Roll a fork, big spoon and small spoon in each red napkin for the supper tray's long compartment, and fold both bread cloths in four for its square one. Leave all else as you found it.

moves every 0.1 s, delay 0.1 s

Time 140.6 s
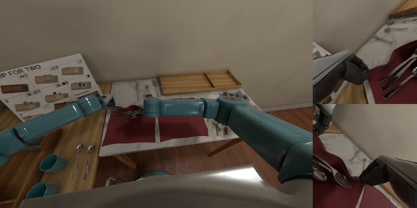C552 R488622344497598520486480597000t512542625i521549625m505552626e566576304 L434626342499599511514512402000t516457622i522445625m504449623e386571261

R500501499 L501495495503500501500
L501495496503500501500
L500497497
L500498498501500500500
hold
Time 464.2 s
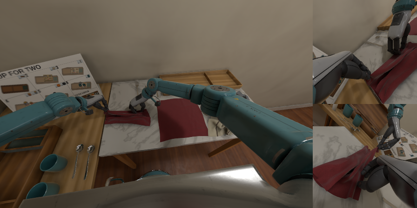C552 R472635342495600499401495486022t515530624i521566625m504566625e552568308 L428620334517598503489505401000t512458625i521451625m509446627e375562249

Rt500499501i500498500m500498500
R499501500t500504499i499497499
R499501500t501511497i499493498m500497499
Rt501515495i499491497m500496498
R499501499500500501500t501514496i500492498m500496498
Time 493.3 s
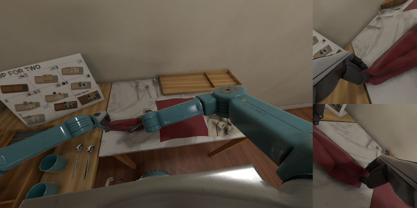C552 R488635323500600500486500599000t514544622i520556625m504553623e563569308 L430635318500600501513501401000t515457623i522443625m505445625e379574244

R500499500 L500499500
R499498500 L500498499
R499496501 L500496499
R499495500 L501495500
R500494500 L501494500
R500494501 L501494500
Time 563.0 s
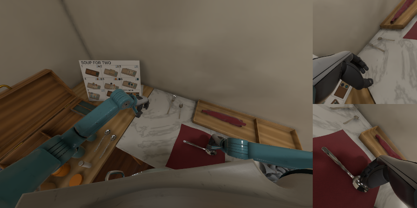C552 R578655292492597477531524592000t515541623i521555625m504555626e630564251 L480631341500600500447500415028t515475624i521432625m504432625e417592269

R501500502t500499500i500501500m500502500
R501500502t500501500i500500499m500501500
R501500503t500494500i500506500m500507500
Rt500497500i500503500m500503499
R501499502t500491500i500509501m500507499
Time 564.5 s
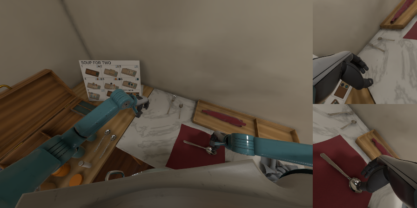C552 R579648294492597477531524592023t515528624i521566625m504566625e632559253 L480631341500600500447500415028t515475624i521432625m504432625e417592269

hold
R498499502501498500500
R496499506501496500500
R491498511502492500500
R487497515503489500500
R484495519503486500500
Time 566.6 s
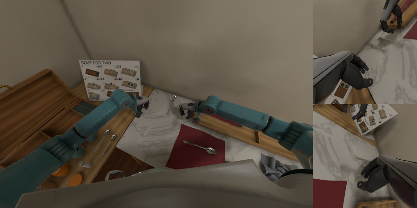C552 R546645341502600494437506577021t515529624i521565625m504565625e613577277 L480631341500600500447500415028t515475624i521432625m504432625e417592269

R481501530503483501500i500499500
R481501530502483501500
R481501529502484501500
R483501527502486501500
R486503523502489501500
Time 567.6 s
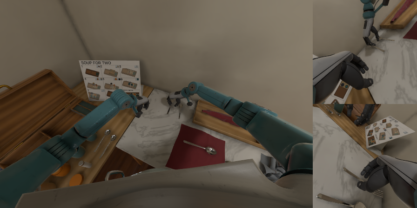C552 R529649366500600499409500542021t515529624i521564625m504565625e583579299 L480631341500600500447500415028t515475624i521432625m504432625e417592269

R494507511501496499500
R494506509500497499500
R496504506500498500500
R497502504
R499501502
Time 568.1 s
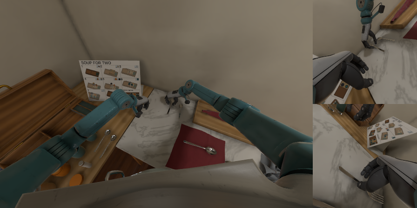C552 R527652370500600500408500538021t515529624i521564625m504565625e574578302 L480631341500600500447500415028t515475624i521432625m504432625e417592269

hold
hold
R501500500500499500500
hold
R500502500500500500500
R501504500
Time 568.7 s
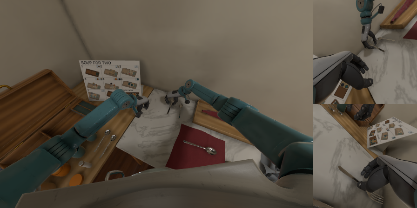C552 R527652371500600500407500537021t515529624i521564625m504565625e573578303 L480631341500600500447500415028t515475624i521432625m504432625e417592269

R501506499
R501507499
R501507499
R501506500
R501506500
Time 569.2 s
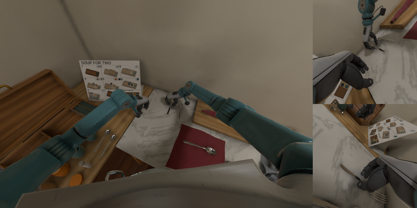C552 R527656370500600500407500537021t515529624i521564625m504565625e570579302 L480631341500600500447500415028t515475624i521432625m504432625e417592269

R500506500
R500504500
R500503501
hold
hold
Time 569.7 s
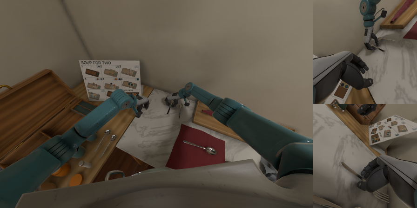C552 R528658370500600500407500537021t515529624i521564625m504565625e568579303 L480631341500600500447500415028t515475624i521432625m504432625e417592269

Rt500501500
hold
Rt500503500i500498500m500498500
Rt500504499
Rt501508498i500495499m500497499
Rt501510497i500494498m500496498
Rt501509498i500494498m500497499
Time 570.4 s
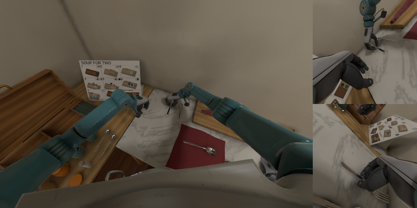C552 R528658371500600500407500537013t516534623i521561625m504562625e567579303 L480631341500600500447500415028t515475624i521432625m504432625e417592269

Rt500503499i500498499
Rt500503499i500498499
hold
Ri499497500m500499500
hold
Rt500503500
Ri500496499m500499500
Rt500504500
Rt500505499i500495499m500498500
hold
Rt500506498i500494498m500498499
Rm500498499
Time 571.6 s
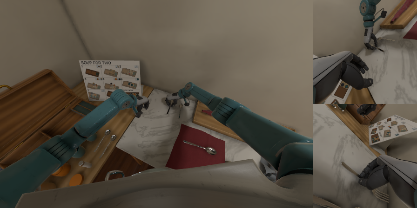C552 R527658371500600500407500537004t516539623i521557625m504558624e567579303 L480631341500600500447500415028t515475624i521432625m504432625e417592269

hold
Rm500498500
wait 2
R500500499
R500499499
R500497500
R500495500
R500494499t500501500i500499500m500499500
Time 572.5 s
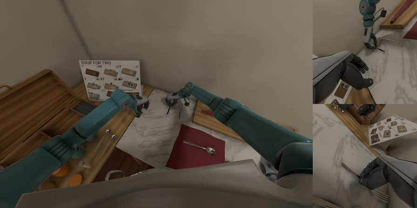C552 R527657370500600500407500538000t516541622i521554623m504557625e569579303 L480631341500600500447500415028t515475624i521432625m504432625e417592269

R500494499t500500501
R500494499t500501500i500499500
R500493499t500499502i500500502m500497501
R499493498t500500502i500499502m500496501
R499493497i500498501m500496500
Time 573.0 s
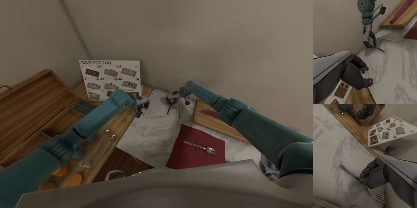C552 R527653370500600500407500537000t515541624i521555626m504554626e574579302 L480631341500600500447500415028t515475624i521432625m504432625e417592269

R500495498t500500499m500499499
R500497499t500505498i500495498m500497499
Rt501509497i500493497m500497499
Rt501511497i499492497m500496499
R500500500t501507498i499495498m500498499
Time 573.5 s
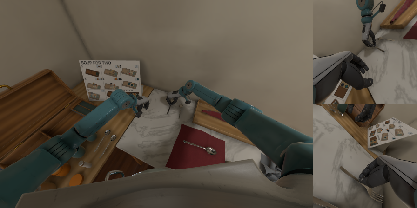C552 R527652369500600500407500537000t515543624i521552625m504551625e576579301 L480631341500600500447500415028t515475624i521432625m504432625e417592269

R500500501t501504499i499496499m500500499
R500501502501500500500t501501499i500498499m500501500
R501501503502500500500t500494501i500505500m500506501
R501502504503500500500t500497500i500503500m500502501
R502502505504500500500t500493500i500506500m500507500
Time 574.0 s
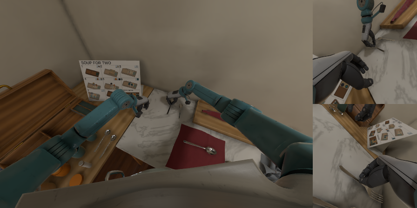C552 R527652370500600502407499537000t515540624i521554625m504554625e576579301 L480631341500600500447500415028t515475624i521432625m504432625e417592269

R501503505504500500500t500498500i500501500m500502500
R502503505504500500500t500493500i500506500m500507500
R501503504503500500500t500498500i500502500m500502500
R501504504502500500500t501495500i500505500m500505500
R500505503502500500500
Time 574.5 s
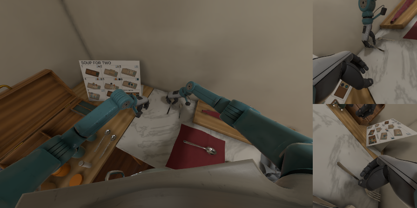C552 R528653373500600508407497537011t515534624i521560625m504560625e575580301 L480631341500600500447500415028t515475624i521432625m504432625e417592269

R500506502
R501507501
R501506502
R500506502
R500506501
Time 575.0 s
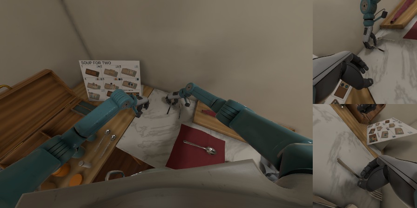C552 R528657374500600510407496537016t515531624i521562625m504563625e571580301 L480631341500600500447500415028t515475624i521432625m504432625e417592269

R500505501
hold
Rt499500500
hold
hold
Ri500499500m500499500
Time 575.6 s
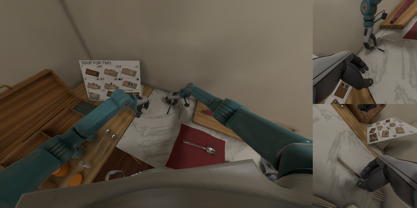C552 R528658375500600510407496537017t516530624i521562625m504562625e568580302 L480631341500600500447500415028t515475624i521432625m504432625e417592269

Rt499502500
Rt499506499i500496499m500498500
Rt500510497i500494498m500497499
hold
Rt500506498m500498499
Rt500504499i500497499
hold
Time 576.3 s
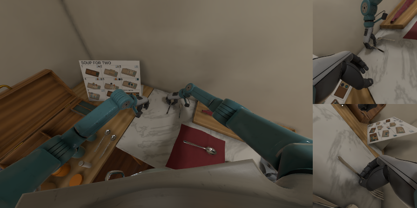C552 R528658374500600510407496537005t516538622i521557624m504559624e568580302 L480631341500600500447500415028t515475624i521432625m504432625e417592269

Rm500499500
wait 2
Rt501504499
hold
Ri500496499
Rm500499500
hold
Ri499496499
hold
Rt501505499
hold
Rm500499500
Ri500495499
hold
R500500500
R501499499t501506498m500498499
R501498499
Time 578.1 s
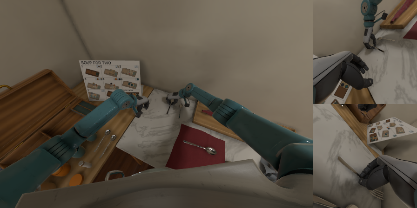C552 R528658374500600510407496537004t516538623i521556625m504557624e568580302 L480631341500600500447500415028t515475624i521432625m504432625e417592269

R500496500
R499495500
R499494500
R500494499
R500494499
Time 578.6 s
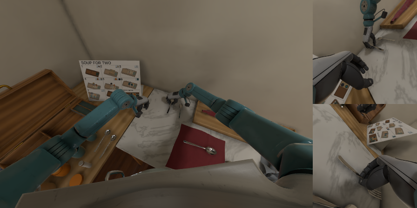C552 R528656374500600510407496537004t516538623i521556625m504557624e571580301 L480631341500600500447500415028t515475624i521432625m504432625e417592269

R500494499
R499493498
R500493498
R499494498
R500495498i500494498m500500501
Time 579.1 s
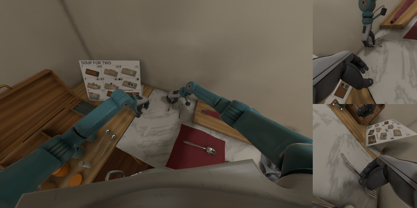C552 R528653373500600510407496537003t516539623i521556625m504556624e576580301 L480631341500600500447500415028t515475624i521432625m504432625e417592269

R500497499
Rm500499500
hold
hold
R499499499
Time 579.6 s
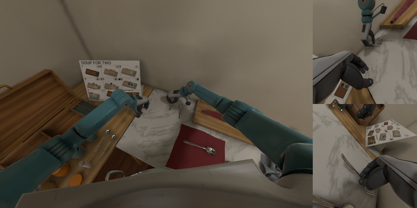C552 R528651373500600510407496537002t515539623i521556625m504556624e577580300 L480631341500600500447500415028t515475624i521432625m504432625e417592269

R499499498499501500500
R500498497
R500498496498501501500
R500497495498501501500
R500497495498502501500
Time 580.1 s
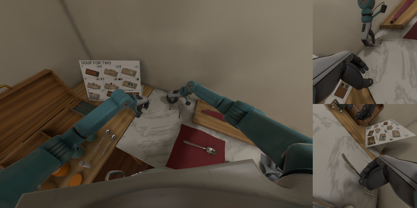C552 R528650371499600507408496539002t515539623i521556625m504556624e579580300 L480631341500600500447500415028t515475624i521432625m504432625e417592269

R499497494498502501500
R499497494498502501500
R500497495498502501500
R500497495498501501500
R500497495498501501500
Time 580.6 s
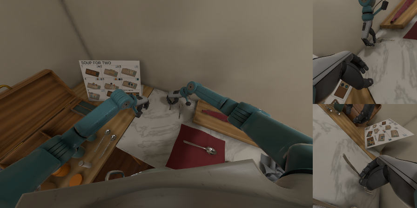C552 R528649369498600504409496542002t515539623i521556625m504556624e582580298 L480631341500600500447500415028t515475624i521432625m504432625e417592269

R499497496498501501500
R500498497
R499498498499501500500
Rt502503500i499497499m500501500
R500500499t500499501i500501501
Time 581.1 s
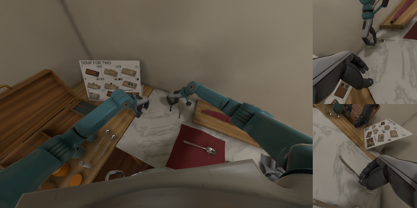C552 R528648366497600502410497543000t516541622i521553624m504555624e584580298 L480631341500600500447500415028t515475624i521432625m504432625e417592269

Rt500501500i500501500
Rt499499502i500499501m500497501
Ri500498501m500497501
Rt499500502m500497501
Rt500493500i500507500m500506500
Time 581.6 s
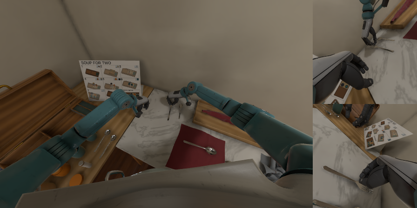C552 R528648366497600501410497544000t515540624i521554625m504554625e584580298 L480631341500600500447500415028t515475624i521432625m504432625e417592269

R499502498
R498503496t500497500i500504500m500503500
R498504495t500495500i500505500m500505500
R498504496
R499503497
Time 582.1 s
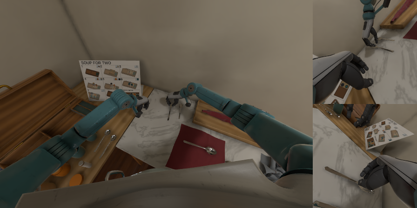C552 R527649365497600501410497544010t515534625i521559625m504559625e585581297 L480631341500600500447500415028t515475624i521432625m504432625e417592269

R499502498
hold
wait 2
Rt500499500i500501500
Rt500492502i500510503m500494496
Rt500478503i498525503m501482480
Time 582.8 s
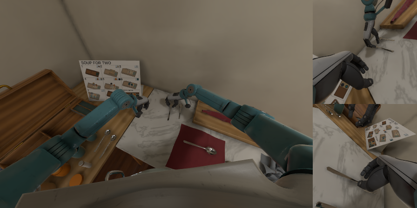C552 R527650364497600501410497544017t515531624i521563625m504563625e585581296 L480631341500600500447500415028t515475624i521432625m504432625e417592269

Rt500467501i496535500m502482464
Rt500466497i495532496m502488461
Rt500476495m501497474
Rt500488497i498508497m500499488
Rm500499494
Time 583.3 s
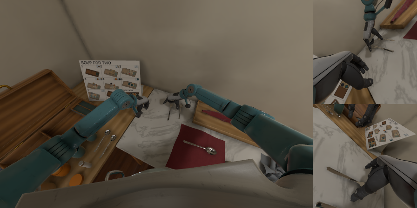C552 R526650364497600501410497544065t515493624i516602625m506543582e585581297 L480631341500600500447500415028t515475624i521432625m504432625e417592269

Rt500498500m500500495
Rm500501496
Rm500501498
Rt500501500
Rt500502501i499501500
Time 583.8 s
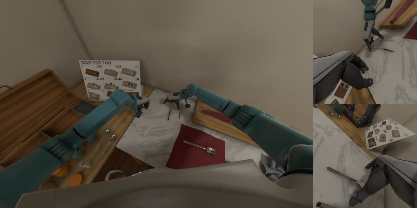C552 R526650364497600501410497544070t515488623i516602625m506543574e585581297 L480631341500600500447500415028t515475624i521432625m504432625e417592269

R500501500500499500500
R500501499500498500500t500504501i499499500
hold
R499501499500498500500t500504501i500497501
Rt500506501i500494501m500500499
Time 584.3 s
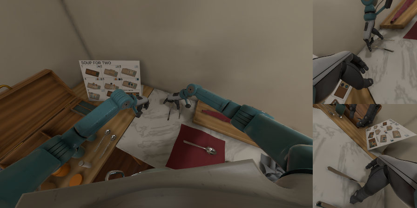C552 R526650364497600501409497542065t515492624i515601625m506543574e584581297 L480631341500600500447500415028t515475624i521432625m504432625e417592269

R499501499500498500500t500502500i501498500m500500501
Rt500504500i500497500m500500501
R500500499500498499500t500502500i500499500m500500499
R500501499t500500499i500499500m500500499
R499501499500498500500t500504500i500496500m500501500
